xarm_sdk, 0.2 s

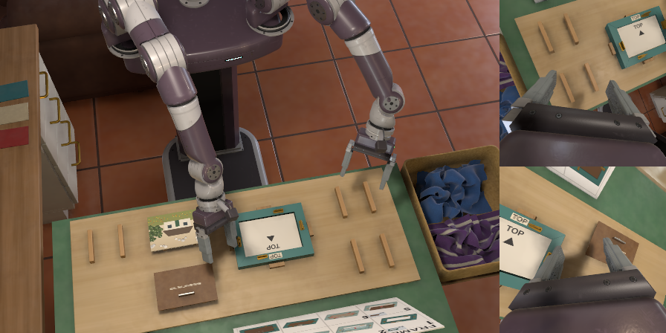R 620 -57 98, 58 1 -81, 50 -79 35, 74. L 510 342 129, 46 -31 -83, -54 -84 2, 94. Base. Camera 1215 -93 1509, -50 10 -86, 20 98 -1
right.set_servo_cartesian([619.7, -57.0, 98.1, 156.9, -27.7, 43.3])
right.set_gripper_position(670)
left.set_servo_cartesian([510.2, 341.5, 129.2, 178.9, -33.5, -32.0])
left.set_gripper_position(850)
base.move(0.0, 0.0, 0.0)

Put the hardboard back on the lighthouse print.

right.set_servo_cartesian([641.3, -94.9, 96.1, 164.0, -34.4, 28.6])
left.set_servo_cartesian([510.3, 341.5, 129.1, 179.0, -33.4, -32.0])
base.move(0.1, 0.1, 0.0)
